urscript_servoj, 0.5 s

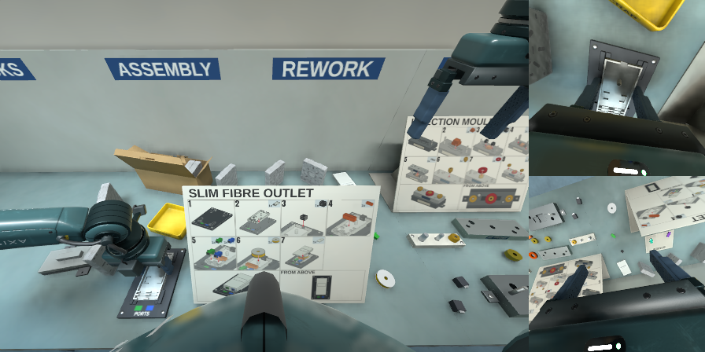R joints 133 61 -103 105 -63 108 -134, 384 -300 368, 0 0 -100, 0 100 0, 110. L joints 92 69 -123 131 -111 67 67, 307 270 25, 1 1 -100, 1 -100 -1, 57. Torso joints 439. Base. Head 0 43. Camera 112 0 522, 73 0 -68, 0 -100 0
servoj([2.3194, 1.0660, -1.8016, 1.8365, -1.1055, 1.8851, -2.3378]) # right
rq_move(0) # right
servoj([1.6114, 1.1958, -2.1477, 2.2850, -1.9442, 1.1635, 1.1740]) # left
rq_move(122) # left
set_torso([0.439])
set_base([0.000, 0.000, 0.0000])
set_head([-0.0013, 0.7498])

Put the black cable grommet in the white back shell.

servoj([1.6310, 1.2060, -2.1344, 2.3017, -1.9230, 1.1903, 1.1697]) # left
rq_move(107) # left
set_base([0.000, 0.000, -0.0001])
